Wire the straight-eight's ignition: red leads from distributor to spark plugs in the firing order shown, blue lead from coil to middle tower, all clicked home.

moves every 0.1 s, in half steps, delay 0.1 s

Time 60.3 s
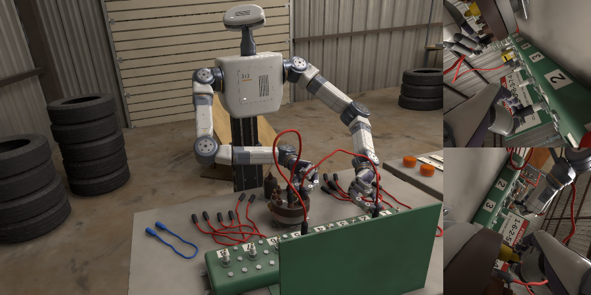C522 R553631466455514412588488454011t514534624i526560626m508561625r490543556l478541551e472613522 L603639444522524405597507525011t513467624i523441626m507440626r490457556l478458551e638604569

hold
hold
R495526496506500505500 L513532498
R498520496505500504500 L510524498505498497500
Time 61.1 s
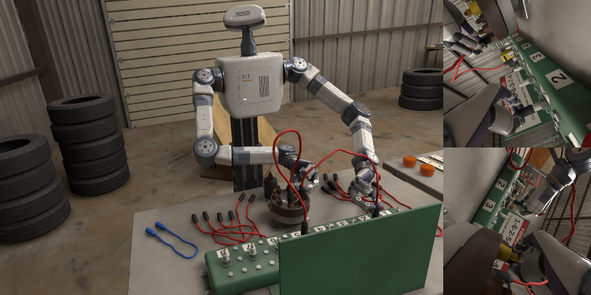C522 R553631466456515412588488454011t514534624i526560626m508561625r490543556l478541551e472613521 L603638444522524406597507525011t514467624i524441626m507441625r490457556l478458551e639604570

R502494501 L500492500498500499500
R502494501
hold
hold
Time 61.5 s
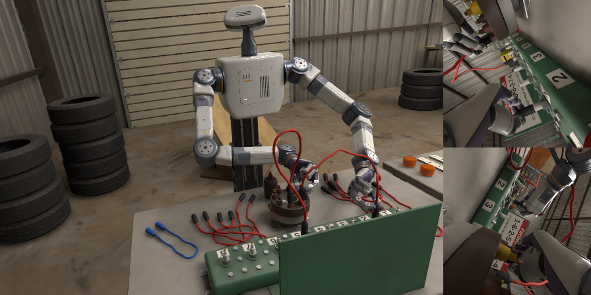C522 R553630466455514412588489454011t515534624i527559626m508560625r490543556l478541551e472613521 L603638444522524405597507525011t516467624i524441626m508441625r490457556l478458551e640604570

Rt502525490i496488495m498489495 Lt502475491i497514495m498512495
Rt499500500i499500500m500499500 Lt499500500i499500500m500501500
Rt500498500i500502500m500502500 Lt500502500i500498500m500498500
Rt500496500i500504500m500504500 Lt500504500i500496500m501496500
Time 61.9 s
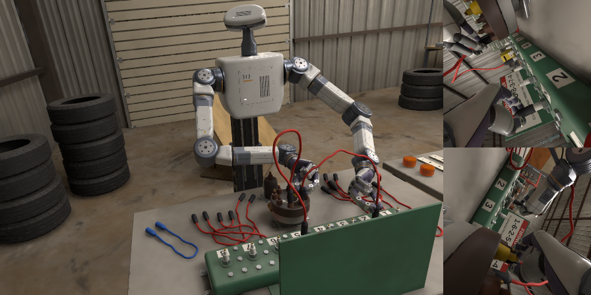C522 R554630466455514412588489454014t516532625i527560626m509561625r490543556l478541551e472613521 L603638444522523405597507525014t516469625i524440627m507440626r490457556l478458551e640604570

Rt500494499i500508499m500508499r500499502l500499501 Lt499508499i500490499m500490499r500501502l500501501
Ri498506499m499505500r500500504l501497503 Lt499510499i499488498m499490499r500503503l501502505
Rt499497500i498503500m498502500r500499505l501498505 Lt499506500i500493499m499493500r500502506l500501503
Rt499500500i498500500r500497505 Lt500501500r500501504l501502505
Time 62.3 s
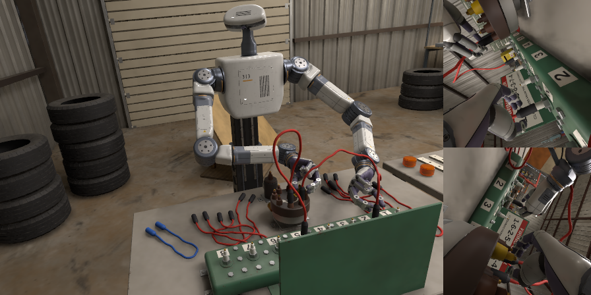C522 R554629466456514411588488454026t516526624i526567625m508567625r490543559l478539553e472613521 L603637444522523405597507525032t515477624i523429625m507431625r490459558l478460554e640604570

Ri499499500r500497504 Li500501500l501501504
Rt500501500i499499500r500498503l500501503 L499502502i500501500r500500502
R503498508r500500502 Lr500500502l500500502
R508492521503500500500r500500502l500500503e507496498 Lr500500502l500500502
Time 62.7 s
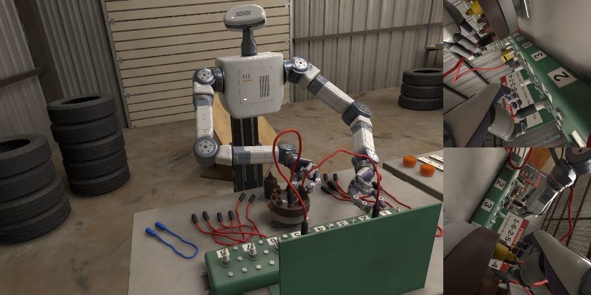C522 R554630466456514412588489454025t515527624i524567625m507567625r490540564l479540557e472613521 L603637444522523405597507525033t515477624i524429625m507429626r490460563l479461558e640604570

R518484537506498500500 Lr500500502
R525476554506496500500r500500501 Lr500500502
R531472565507496501500 L498498509r500500502
R533470569508496499500 L494496524503500500500
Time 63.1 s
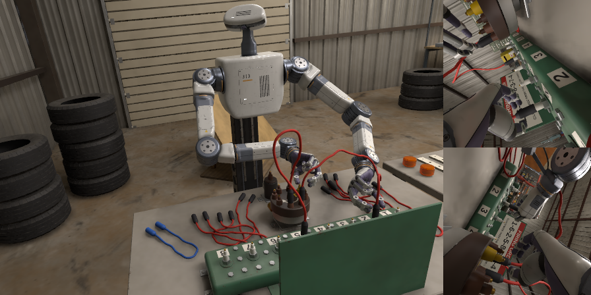C522 R558626475457517411589490455025t515527624i524566625m507567625r490540565l478539559e475613522 L603637444522523405597507524033t515477624i524429625m507429626r490460565l479461560e640604571

R533470569511496499500 L489492546504500501500
R533470572511496499500 L486490565504500501500
R524476567517494499500e527506508 L481488576504500501500
R510488552525490498500 L480488581506500502500
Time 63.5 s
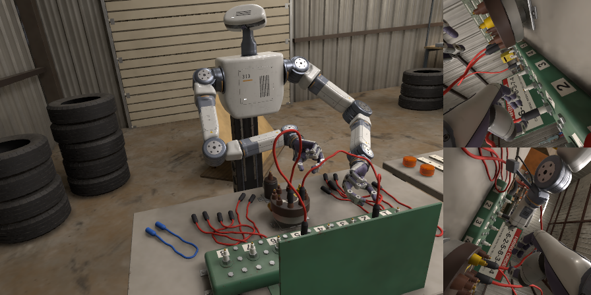C522 R564621488460525412590493458025t515527624i524566625m507567625r490540566l478539559e482615524 L601636455522526406597506525033t515477624i524429625m507429626r490460566l479461560e644605580

R492500530533486499500 L478486579506500502500
R474512512538484499500 L477486578506500502500
R457516497540484498500 L477486578507502501500
R446516492540484498500 L478486579507502501500
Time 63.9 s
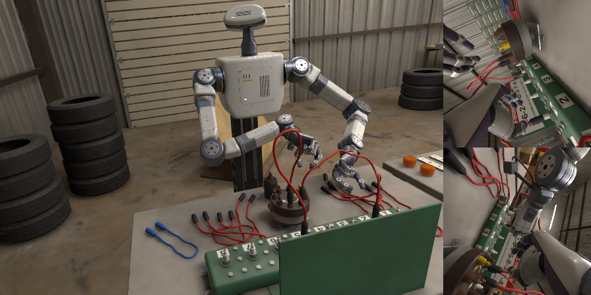C522 R562622492468543415594500465025t515527624i524566625m507567625r490540566l478539559e478615524 L597634469522530407597507525033t515477624i524429625m507429626r490460566l479461560e648606589

R434514490540484498500 L477474578510500504500
R421512489540484498500e394476490 L472456574516500506500
R407508487538484499500 L467430559525500508500e539442505
R394506484538484499500 L461412541533502511500e542420470
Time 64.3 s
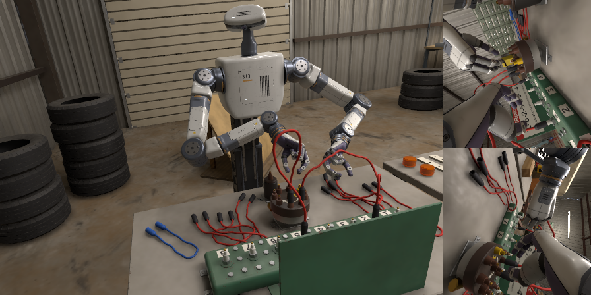C522 R550626491478564426597506476025t515527624i524566625m507567625r490540566l478539559e461614524 L593627484521538410597507525033t515477624i524429625m507429626r490460566l479461560e652602599

R385502482538484499500 L456408528540502512500e532422448
R378502481538484499500 L452416524543502511500e521430436
R379502484538484499500 L446434527543502511500
R384504486540484498500 L439452529542502513500
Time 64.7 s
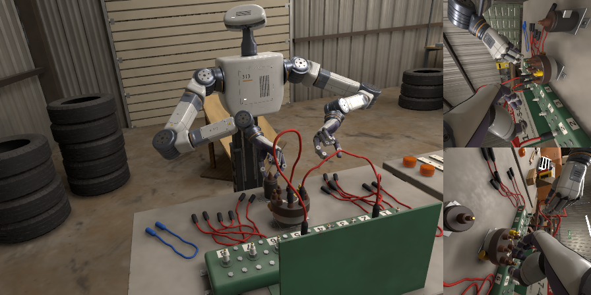C522 R525627489487582444599509490025t515527624i524566625m507567625r490540566l478539559e428599527 L583611491516564424596507526033t515477624i524429625m507429626r490460566l479461560e659586588

R394508487540484498500 L434468532543502514500
R408516486540484498500 L430482534543502514500
R421522487541484499500 L429496536542502513500
R433524486541484499500 L424510537543502511500
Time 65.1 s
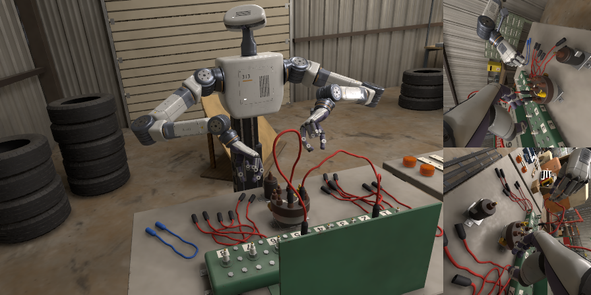C522 R509629488493592462600508501025t515527624i524566625m507567625r490540566l478539559e414588533 L572607498510581442596507527033t515477624i524429625m507429626r490460566l479461560e656584579

R442526487541484499500 L420524539543502511500
R451530489540484498500 L416532538542502513500
R455534490540484498500 L415538539542500513500
R463534491540484498500 L415540542543500514500
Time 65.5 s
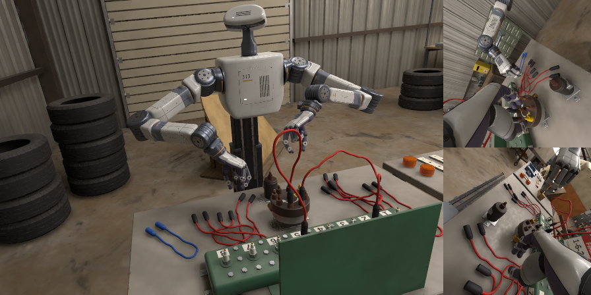C522 R498635486497599487599505514025t515527624i524566625m507567625r490540566l478539559e410584534 L556612507503594467596506527033t515477624i524429625m507429626r490460566l479461560e649587567

R470536492540482498500 L413540544543502514500
R475536492538484499500 L415540542542502513500
R481534494533486499500 L416540541542502513500
R487524497524490500500 L417540539540502512500
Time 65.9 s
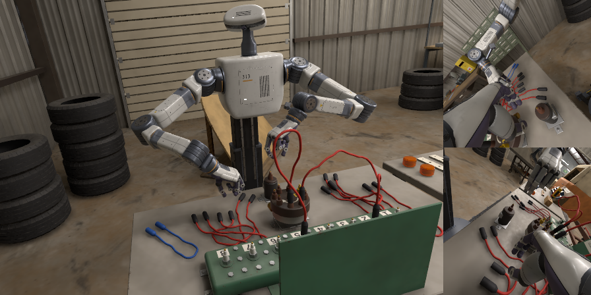C522 R492641486499599512597497524025t515527624i524566625m507567625r490540566l478539559e415588531 L540620516496600495596506528033t515477624i524429625m507429626r490460566l479461560e638594558

R493514499514494499500 L427536534536502510500
L445526526527500508500
L467516516516500506500
R500500500
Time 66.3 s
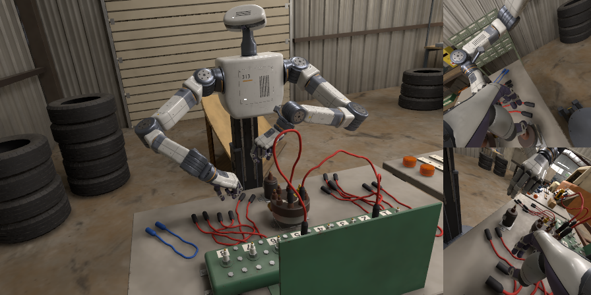C522 R491644486500598521596494528025t515527624i524566625m507567625r490540566l478539559e419590529 L526626524490598518596505529033t515477624i524429625m507429626r490460566l479461560e627601554

hold
hold
L500500500
B500499500
B500491500
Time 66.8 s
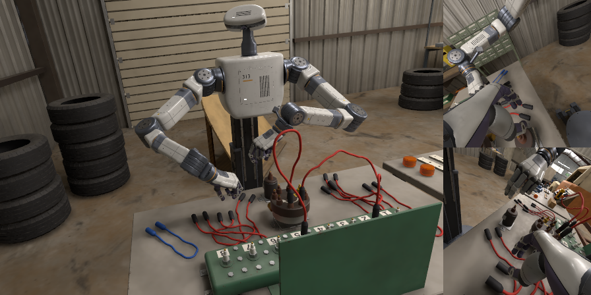C522 R491644486500598521596495528025t515527624i524566625m507567625r490540566l478539559e419590529 L526626524489598518596505529033t515477624i524429625m507429626r490460566l479461560e627601554

B500477500
B500460501
R489504498501498498500 B500448501
B500442500
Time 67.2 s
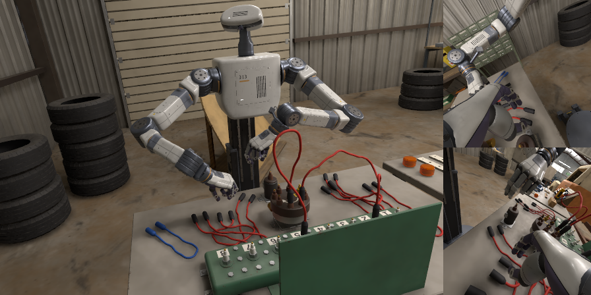C522 R484643484499598521596495528025t515527624i524566625m507567625r490540566l478539559e411590527 L520626523488598518596506529033t515477624i524429625m507429626r490460566l479461560e619601552

B500443500
B500452501
B500464501
B500481500
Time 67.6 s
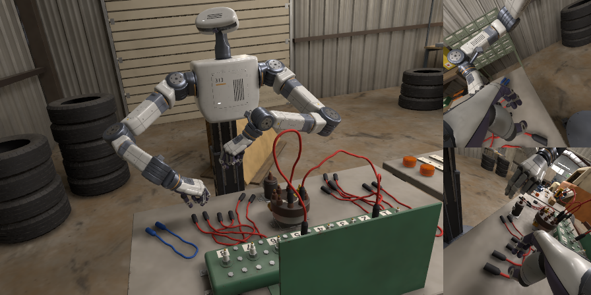C522 R459644479500598521596494529025t515527624i524566625m507567625r490540566l478539559e389590521 L495627517489598518596505529033t515477624i524429625m507429626r490460566l479461560e597601547

hold
hold
R507498501
hold
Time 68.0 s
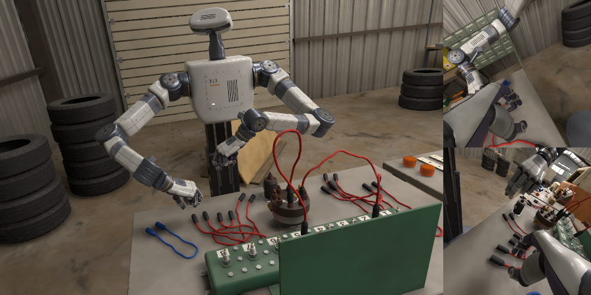C522 R455644478499598521596494529025t515527624i524566625m507567625r490540566l478539559e384590520 L491627516489598518596505529033t515477624i524429625m507429626r490460566l479461560e592601546

hold
hold
hold
hold
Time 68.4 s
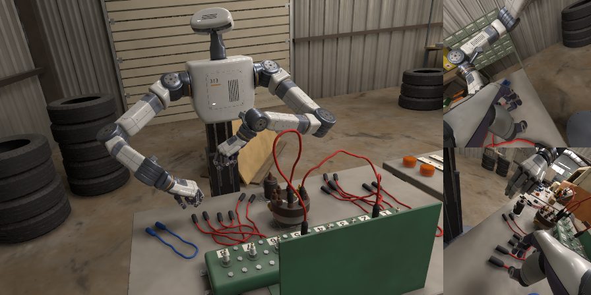C522 R456644478499598521596494529025t515527624i524566625m507567625r490540566l478539559e384590520 L491626516489598518596505529033t515477624i524429625m507429626r490460566l479461560e592601546

hold
hold
hold
R503502500t500496500i500504500m500504500 L499508492
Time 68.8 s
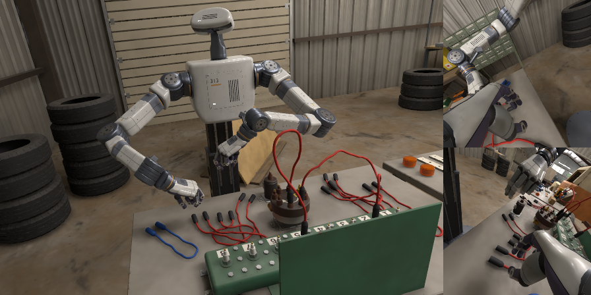C522 R456644478499598521596495529025t515527624i524566625m507567625r490540566l478539559e384590520 L491626516489598518596505529033t515477624i524429625m507429626r490460566l479461560e592601546

R510504501500498500500 L502518480
R517512502t500497500 L500536460
R519522503500496500500 L501550442
R516532503 L500560428500498500500
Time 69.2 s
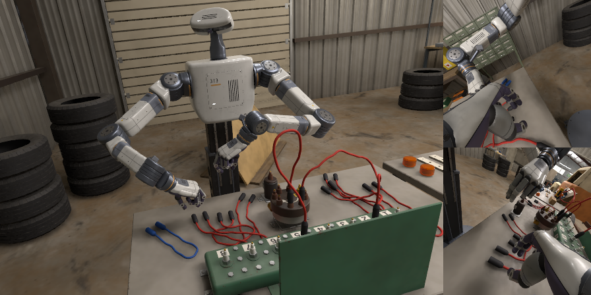C522 R457645478499598521595494529032t515523624i524570625m507570625r490540566l478539559e385591519 L491630512489598518596505529033t515477624i524429625m507429626r490460566l479461560e591602545

R510536501 L501566423
R506536500 L501564426
R503532500 L501560432
R500526500 L501544448
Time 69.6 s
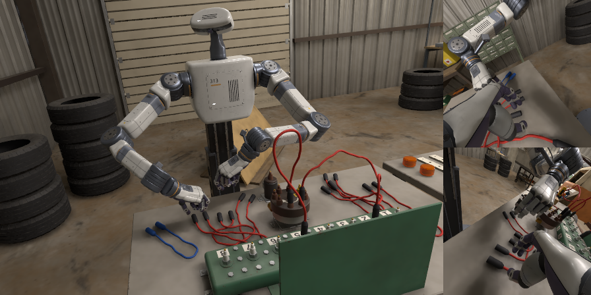C522 R460651478499598521595494531032t515523624i524570625m507571625r490540566l478539559e388594519 L491642499489598519595505530033t515477624i524429625m507429626r490460566l479461560e585605543

R500516500 L501530466
R500508500 L500514484
hold
L500500500
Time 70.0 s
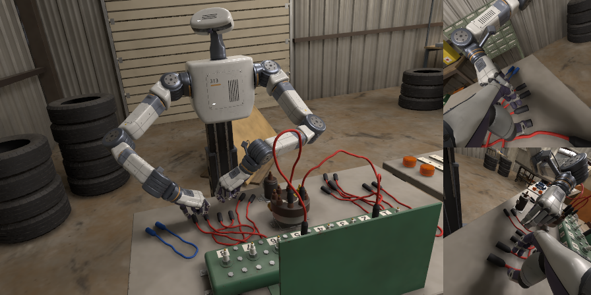C522 R460655478499598521595494531032t515523624i524570625m507571625r490540566l478539559e389595519 L491648491489598519595505530033t515477624i524429625m507429626r490460566l479461560e580606541

hold
hold
R498508509t500504500i500499500m500499500
R494516519t501508498i500496499m500497499r500501499l501500499
R488528529t500501500i500499500m500499500r500500501l501500500
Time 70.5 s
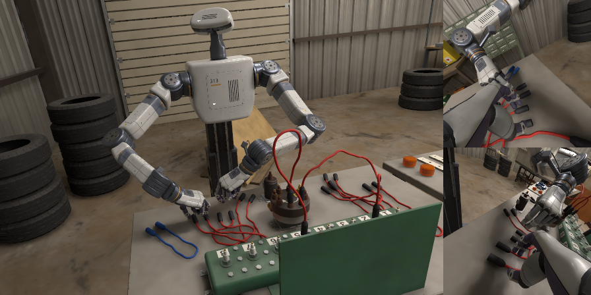C522 R460655478499598521595494531032t515524624i524570625m507571625r490540566l478539559e389595519 L491648491489598518595505530033t515477624i524429625m507429626r490460566l479461560e580606541

R485534532497502500500t500498500r500500501
R489538525r500500501l500500501
R495534514
R500530503
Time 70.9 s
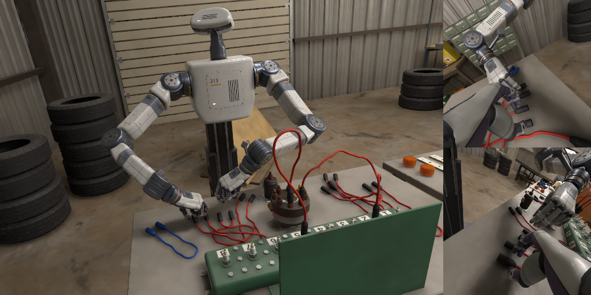C522 R457661484499598520595495530029t515525624i524569625m507569625r490540566l479539559e386597523 L491648491489598518595505530033t515477624i524429625m507429626r490460566l479461560e580606541

R500524500
R500514500
hold
Rm500501501
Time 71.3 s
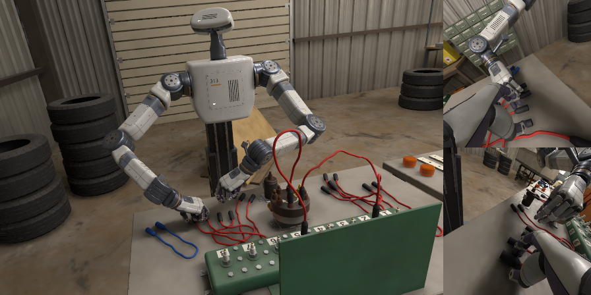C522 R457665484499598520595495530029t515525624i524569625m507569625r490540566l479539560e386599524 L491648491489598518595505530033t515477624i524429625m507429626r490460566l479461560e580606541

hold
hold
hold
R502504501t500504500i500495500m500495500
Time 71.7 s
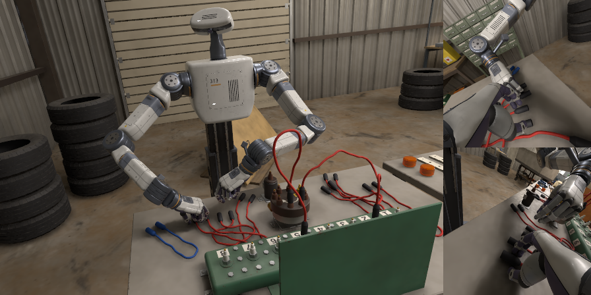C522 R457665484499598520595495530029t515525624i524569625m506569625r490540566l479539560e386599524 L491648491489598518595505530033t515477624i524429625m507429626r490460566l479461560e580606541

hold
Ri500495500m500495500
R502502501t500503500i500495500m500495500
Rt500503500i500495500m500495500
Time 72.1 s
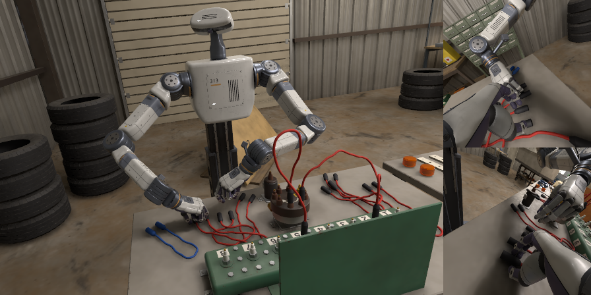C522 R458666484499598520595495530021t515528624i524564625m506564625r490540566l479539560e387599524 L491648491489598518595505530033t515477624i524429625m507429626r490460566l479461560e580606541

Rt500503500i500495500m500495500
Rt500499500i500494500m500495500
Rt500502499i500498499m500499499
Rt501510497i499496498m500497498r500500498l500500498
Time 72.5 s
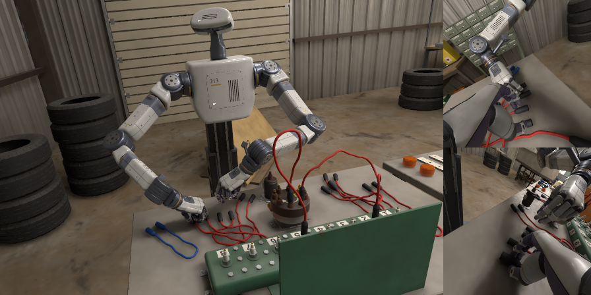C522 R458666484499598520595495530016t515529624i524560626m507560625r490540566l479539560e387599524 L491648491489598518595505530033t515477624i524429625m507429626r490460566l479461560e580606541

Rt502518495i498495497m499495497r500500497
Rt502518495i498493497m499494497r500500497l501500497
Rr500500497
Ri499492498m500493498r500500497l501501498
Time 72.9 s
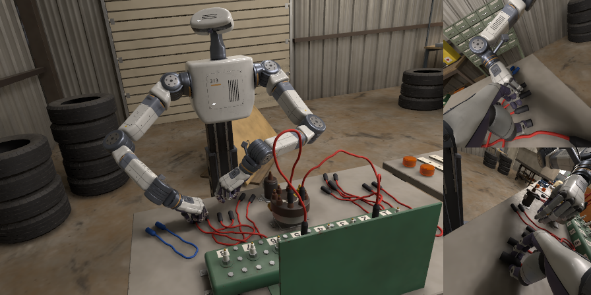C522 R458666484499598520595495530014t515531624i523560625m506559624r490540564l479539558e387599524 L491648491489598518595505530033t515477624i524429625m507429626r490460566l479461560e580606541

R498492499t501510498i499494499m500496499r500500497l500500498
R498480499t501511497m500495498r500500497l500500498
R490464494504496495500t501510497i499494498r500500497l500500498
R472452483506490487500m500495498l500501498
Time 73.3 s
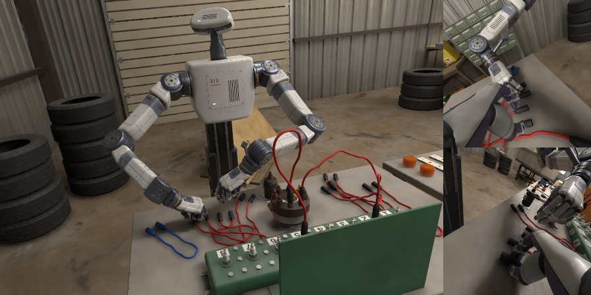C522 R457664484499598520595495530014t515531624i523560626m506560625r490540560l479540555e386598524 L491648491489598518595505530033t515477624i524429625m507429626r490460566l479461560e580606541

R453456472510484480500r500501498l500501498 L493500496
R437474463511478475500e510490482 L480500490
R434492460513476474500t501512497r500501498l500501498 L453502477
R434500460513476474500t501511497r499501499 L428502463500502500500
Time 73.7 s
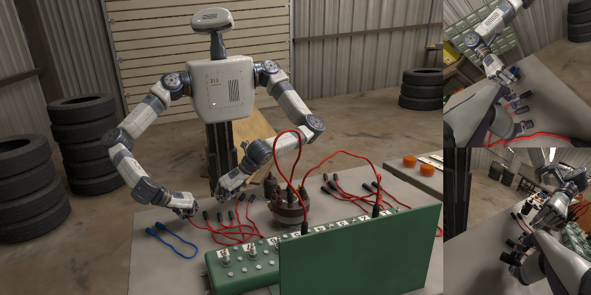C522 R450657480508596526591483538014t515531624i524559625m507560625r490540558l479541552e386596522 L490648490489598518595505530033t515477624i524429625m507429626r490460566l479461560e579606541

R446500468513480477500 L414506456
R459500477509486484500t502513496i499493497m499494497r499502499 L412514457500504500500
R477500487505492491500t502515496m499493497 L431526469
Rt502513496i499493498m499494497 L464534484
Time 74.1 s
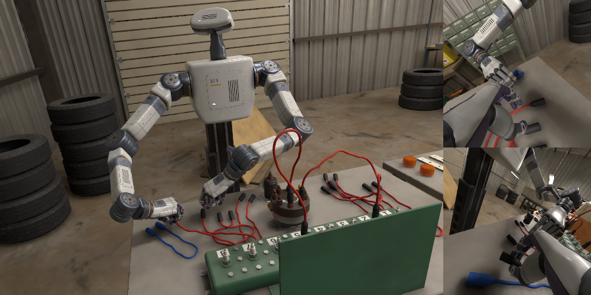C522 R440656475519592534581466547014t515531624i524559625m506560625r490542556l478542551e393597517 L475650483489598519596505528033t515477624i524429625m507429626r490460566l479461560e563604534

R500498500500498500500t502510497i499495498m500495498 L490530494
R502498501
Ri499494498
hold
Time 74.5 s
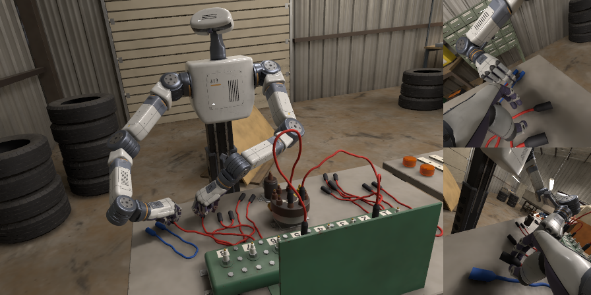C522 R439656474520592535580464549014t515531624i524560625m506559625r490543556l478542551e394597516 L470655481489598519596505528033t515477624i524429625m507429626r490460566l479461560e557605533

hold
L496504507500504500500e502492494
L492508515500510500500e499488492
L485512526503520500500e491486489
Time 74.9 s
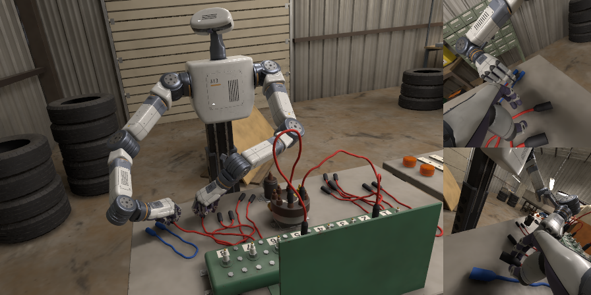C522 R438656474520592535580464549014t515531624i524560625m506559625r490543556l478542551e394597516 L470655481489598519596505527033t515477624i524429625m507429626r490460566l479461560e557605533

L477518535504528501500e479486487
L473522540504532501500e474486487
L477526538504528501500e474486487
L483528528503520500500e477490490
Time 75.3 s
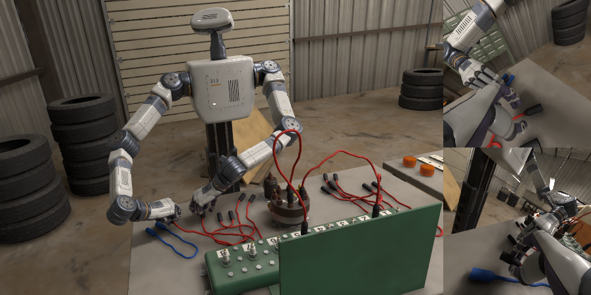C522 R438656474519592535580464549014t515531624i524560625m506559625r490543556l478542551e394597516 L466658488492597522599505512033t515477624i524429625m507429626r490460566l479461560e554602531

L492532515503512500500e481496497
L498530506
L499526502
L500516500
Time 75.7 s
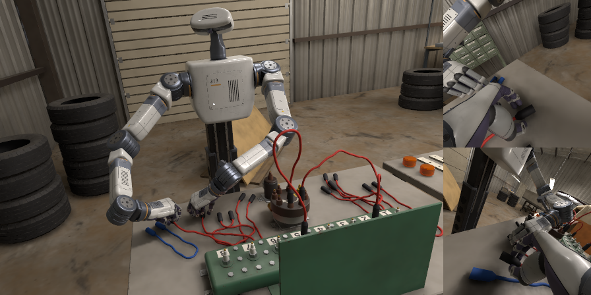C522 R438656474519592535580464549014t515531624i524560625m506559625r490543556l478542551e394597516 L464664492495597525600505502033t515477624i524429625m507429626r490460566l479461560e550601530

R500500500
Lm499500500
Lt499500500
hold
Lt500496500i500505500m500505500
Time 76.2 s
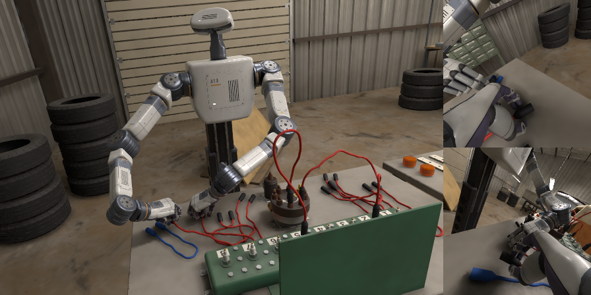C522 R438656474519592535580464549014t515531624i524560625m506559625r490543556l478542551e394597516 L464666492494597525600505502032t515477624i524429625m506430625r490460566l479461560e549602531

hold
Li500505500m500505500
Lt500497500i500505500m500505500
Lt499497500i500505500m500505500
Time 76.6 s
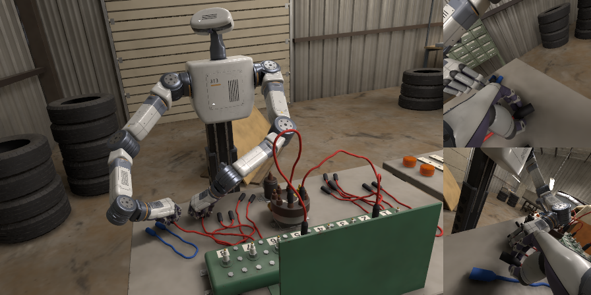C522 R438656474520592535580464549014t515531624i524560625m506559625r490543556l478542551e394597516 L464665492494597525600505502023t516473624i524435625m506435625r490460566l479461560e549602531

Lt499497500i500505500m500505500
Lt500496500i500505500m500505500
Lt500496500i500505500m500505500
Lt500501500i499500500m500505500
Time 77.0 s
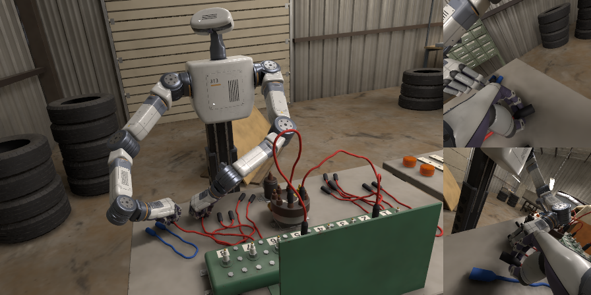C522 R438656474520592535580464549014t515531624i524560625m506559625r490543556l478542551e394597516 L464665492494597525600506502016t515471624i524440626m506439625r490460566l479461560e549602531

Lt501496499i499503499m500501499
Lt501488497i499505498m500503498r500500498l500500498
Lt502482495i499508497m499505497r500500497l501500497
Lt502483495i499508497m499507497
